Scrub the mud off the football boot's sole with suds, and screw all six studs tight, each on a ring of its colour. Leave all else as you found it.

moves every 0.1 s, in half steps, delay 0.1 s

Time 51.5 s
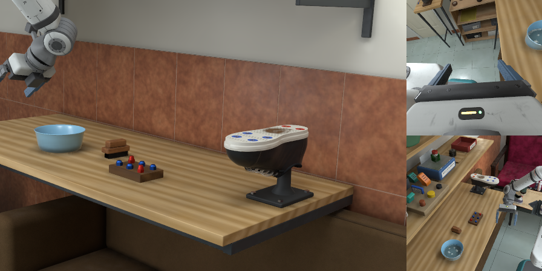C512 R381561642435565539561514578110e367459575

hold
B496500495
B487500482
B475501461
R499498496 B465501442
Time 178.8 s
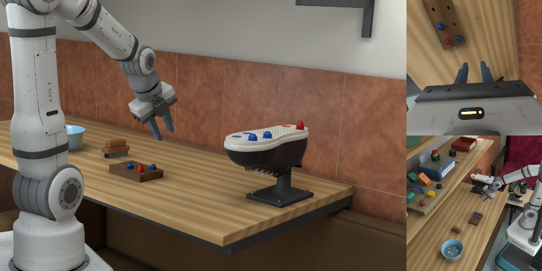C512 R478586650525587542571454553029e422495552

R455528530471478514500
R456532527470478512500
R459538524468478513500
R466544520468480511500
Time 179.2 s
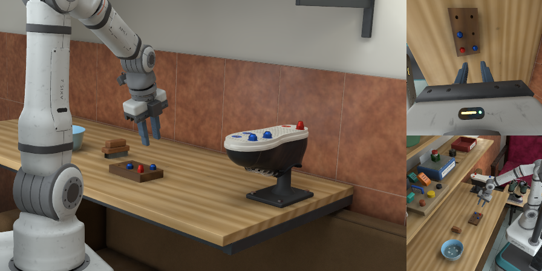C512 R469593656511596524564474572029e429495565

R475548513468480511500
R481552506470478510500
R487550500472478511500
R493536498481476506500
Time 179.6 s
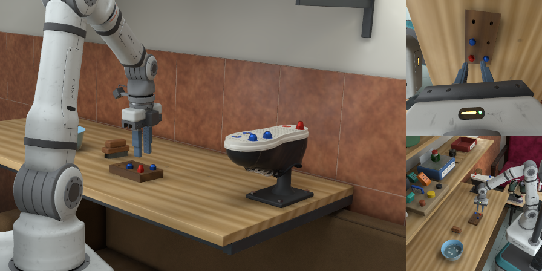C512 R465603658501600503553497585029e435498581

R499520498492474503500
R499508498500482500500
R500504500500492500500
R500502500500496500500
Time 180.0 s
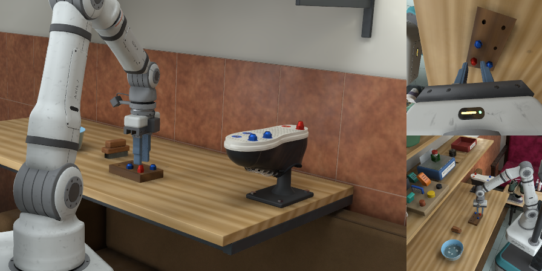C512 R465606657500600500542500591029e436499584

hold
hold
hold
R500516500
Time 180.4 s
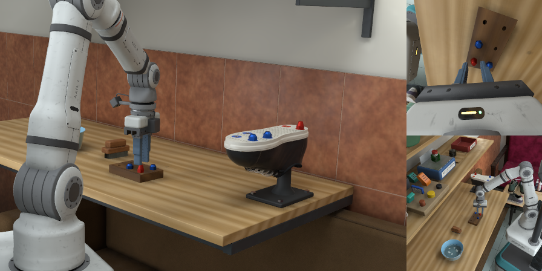C512 R465606657500600500541500591029e436499584

R499532498
R499530498
R499516498
R499508498
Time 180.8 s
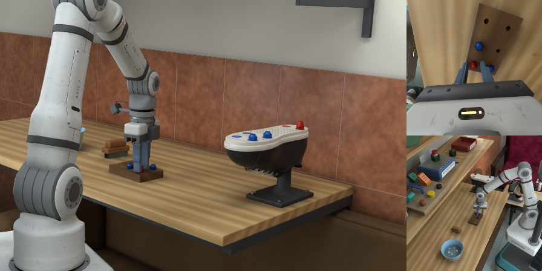C512 R465612657500600500541500591029e437499587

hold
hold
R500500500500500500471
hold
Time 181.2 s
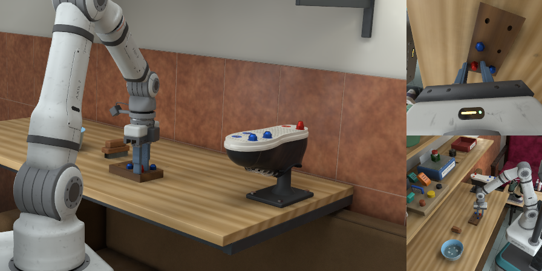C512 R465612657500600500541500591029e437499587

hold
hold
hold
hold
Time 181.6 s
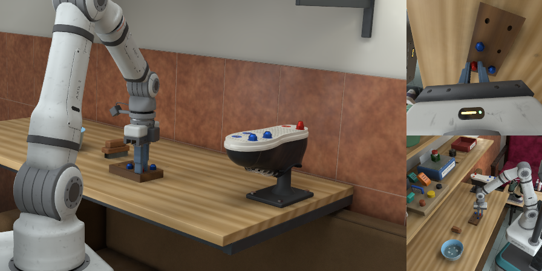C512 R465612657500600500541500591016e437499587

hold
hold
R500482500504490499500
R501462502508480497500
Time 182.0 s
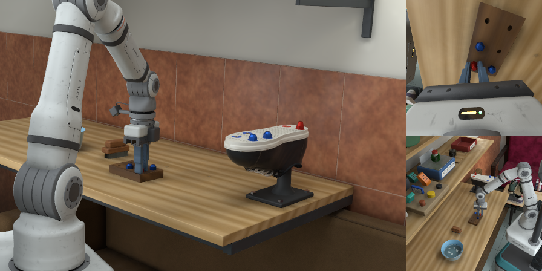C512 R465611657500600501538499592016e436499586

R501452504516476492500
R504452507525478487500
R511452507529480486500
R518454504528480484500
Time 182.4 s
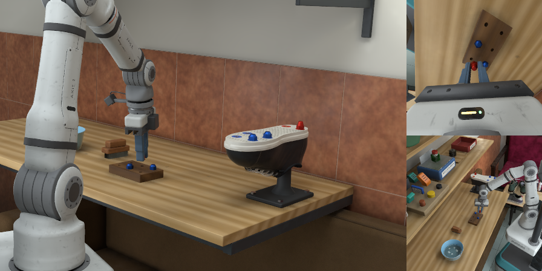C512 R466601658507598517522482596016e432496574

R527460504528482482500
R534464501528482478500
R540470501526482477500
R544474500523482473500
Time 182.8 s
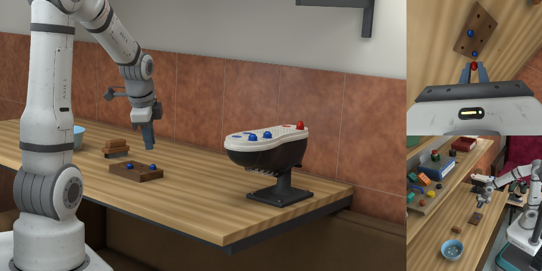C512 R473593659518591538505461592016e428495563

R546476499520480472500
R547478495514478472500
R546480493503476472500
R545480496497474472500
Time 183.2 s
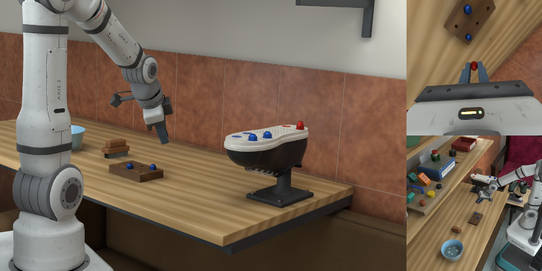C512 R482589658528582549481454587016e426495558

R544480494491472473500
R544480492488472477500
R544480492484472478500
R544480492484472476500
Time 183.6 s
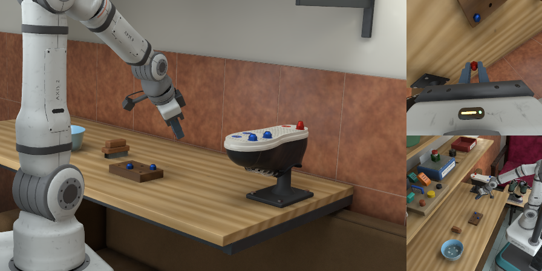C512 R492584656532581549456467584016e426495559

R544482492484472476500
R544482492484472478500
R544482492484472478500
R544482492484472478500
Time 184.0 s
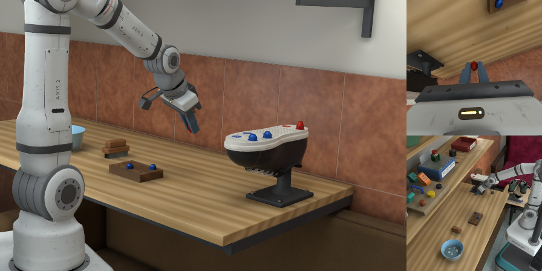C512 R501581654536581546435486575016e427495561

R544482492484472478500
R544480492482472478500
R544480492482472478500
R544480492482472478500
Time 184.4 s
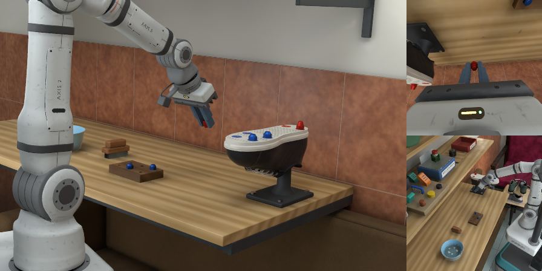C512 R510577652539581544420506560016e429495563

R544482492482472478500
R544482492485472480500
R544480492485474480500
R544480492482474478500
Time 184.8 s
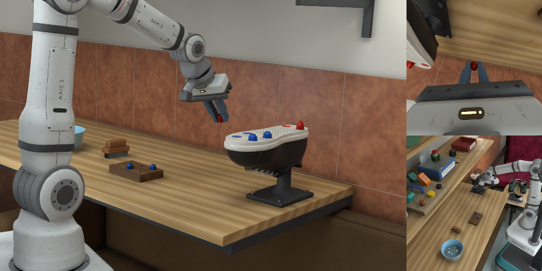C512 R519573651542580542412524541016e431495565

R544482492480472479500
R544482492481472481500
R544484492481472481500
R544486492479472482500
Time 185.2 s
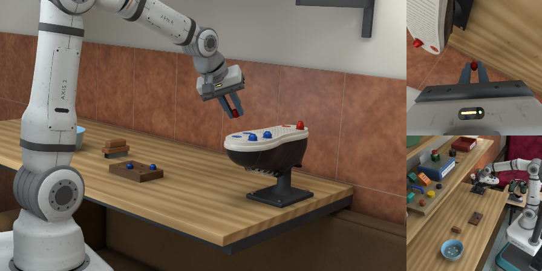C512 R528569649545580540411541518016e435496567

R544488492479472486500
R545490489477474493500
R543494490473476501500
R542498488469478508500
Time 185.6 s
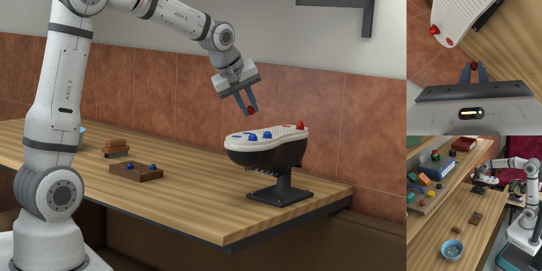C512 R538567646542584534412547492016e441497571

R540500489469480515500
R540500487470482518500
R540502487473482520500
R540502487475482521500
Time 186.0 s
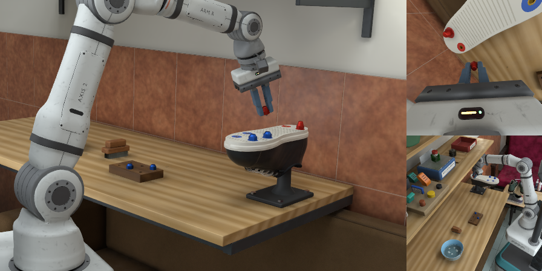C512 R546567644527594519410531471016e455501580

R540502487476480523500
R538504487476480523500
R536510488478480524500
R530514490480480523500
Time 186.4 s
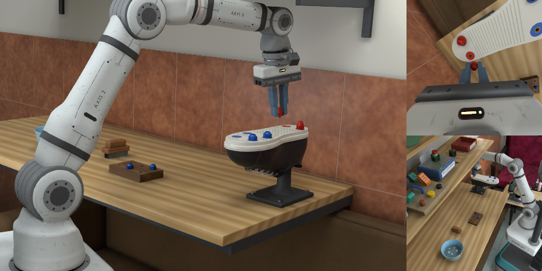C512 R554568641508600505412509454016e471510588

R519516494487478517500
R508514497494478506500
R499508498500484500500
R497504499502492499500
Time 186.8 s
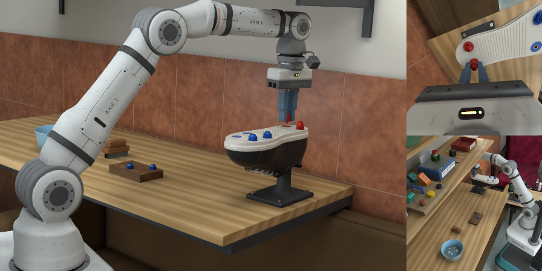C512 R557571640500600500419500442016e477515592

hold
R500500500
hold
hold
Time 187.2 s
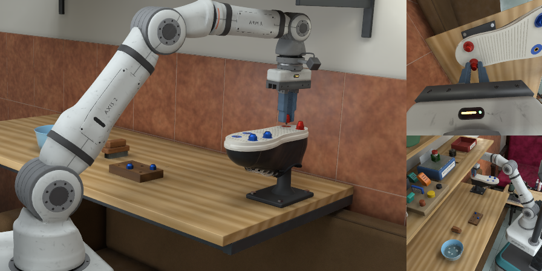C512 R557571640500600500420500441016e477515591

R500502500
R500506500
R500510500
R500512500500506500500
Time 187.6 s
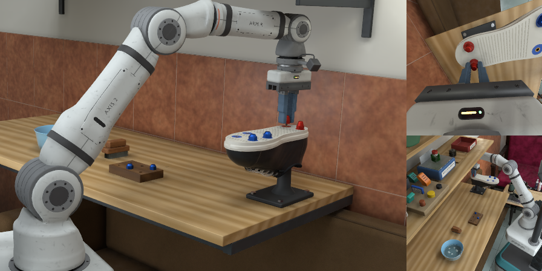C512 R557573640500600500419500441016e477515591

R500508500500542500500
R502506499498582501500
R502502499498604501500
R502502499498608501500
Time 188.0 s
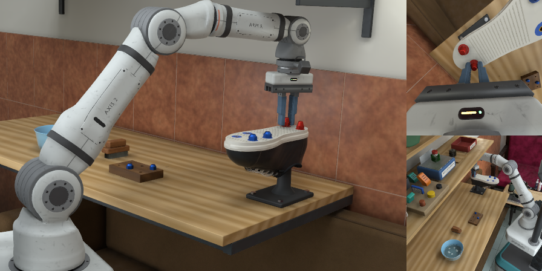C512 R557573640500600500401500486016e478515592

R502502499500608500500
R502502499500606500500
R501502497500608500500
R501502497500608500500
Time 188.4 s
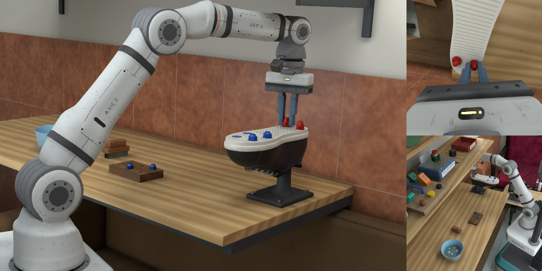C512 R557573640500600500420500560016e478516592

R501502497500608500500
R499502498500606500500
R499502498501606502500
R499502498501608502500
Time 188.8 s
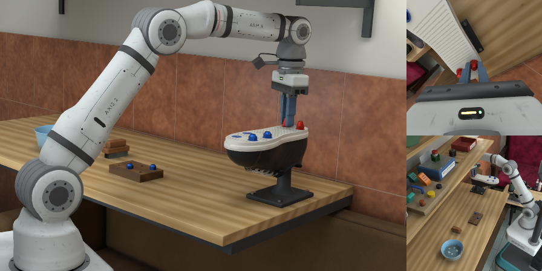C512 R557573640500600500485500599016e478516592

R499502498500608500500
R499502498500608500500
R500502500500608500500
R500502500500608500500
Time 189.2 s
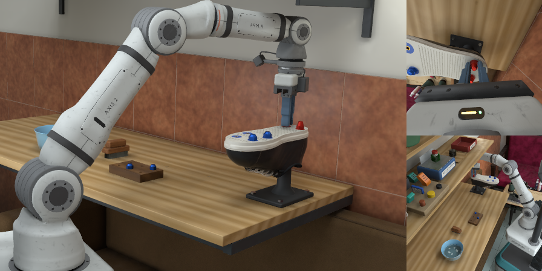C512 R557573640500600500559500581016e478515591

R500502500500606500500
R500502500500606500500
R498502501500608500500
R500502500500608500500
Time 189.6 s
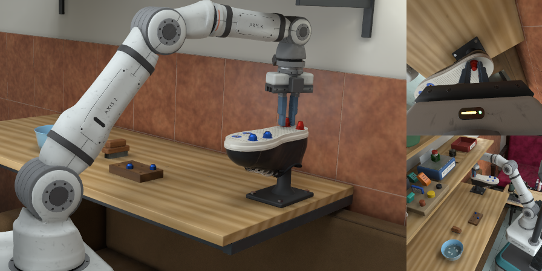C512 R557573639500600500599500516016e477515591

R501502502500608500500
R501502502500604500500
R501502502500590500500
R501502502500570500500
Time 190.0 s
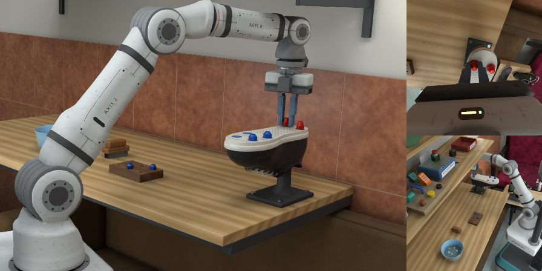C512 R557573639500600500584500446016e477515591

R501502502500540500500
hold
hold
hold
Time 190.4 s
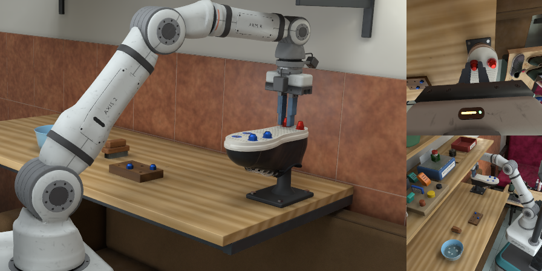C512 R557574639500600500573500431016e477515591

R503500501500484500510
R503500501500462500500
R501500502500428500500
R498498501500402500500
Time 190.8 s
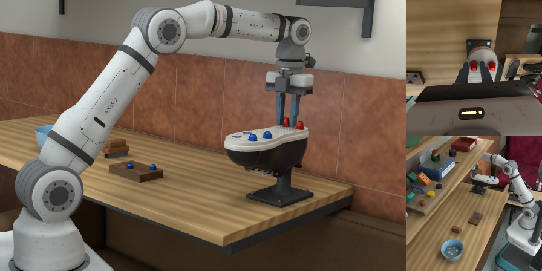C512 R557574640500600500589500454026e477515591

R500498500500388500500
R500498500500386500500
R500500500500386500500
R499500498500386500500
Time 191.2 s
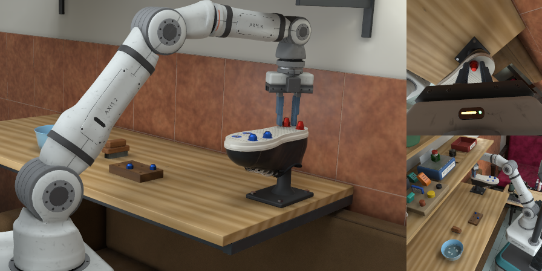C512 R557573640500600500594500533026e477515591

R499500498500384500500
R500498500500384500500
R500498500500386500500
R500500500500386500500
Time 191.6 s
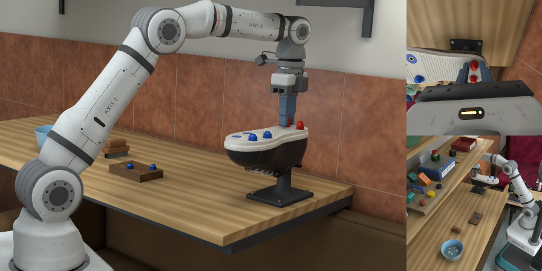C512 R557573640500600500538500592026e477515591

R500500500500386500500
R500500500500386500500
R500500500500386500500
R500500500500386500500
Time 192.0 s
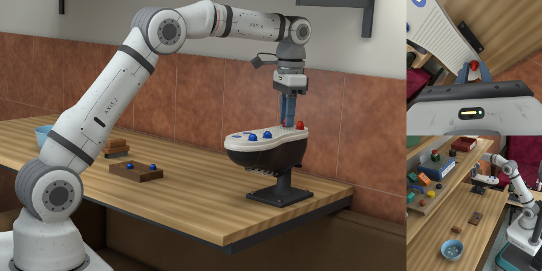C512 R557573640500600500458500591026e477515591

R498500501500386500500
R498500501500384500500
R499500498500384500500
R499498498500386500500
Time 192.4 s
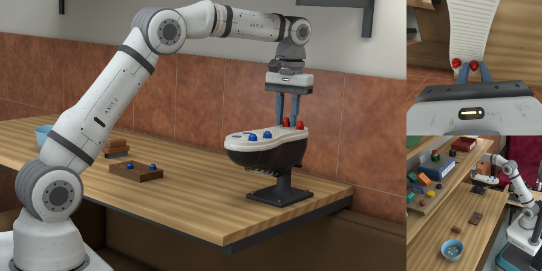C512 R557574640500600500404500529026e477515591

R500500500500386500500
R500500500500386500500
R500500500500386500500
R500498500500386500500
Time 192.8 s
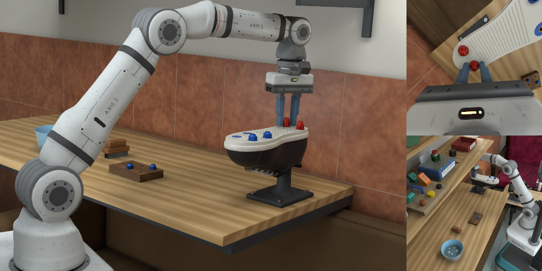C512 R557574640500600500414500449026e478516592

R500498500502386499500
R500500500502392499474
R499500498500422500500
R500500500
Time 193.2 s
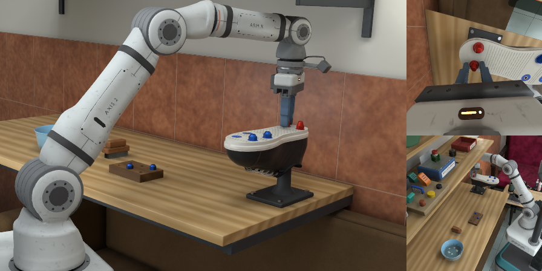C512 R557573640500600500470500405019e478515592

R500500500500530500500
R500500500500582500500
R500500500500608500500
R500500500500614500500
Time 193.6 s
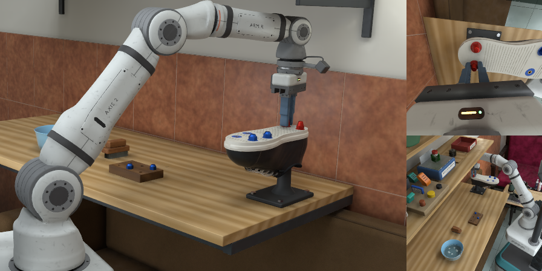C512 R557574640500600500432500427016e478516592

R500500500500614500500
R500500500500614500500
R500500500498614501500
R500500500498614501500
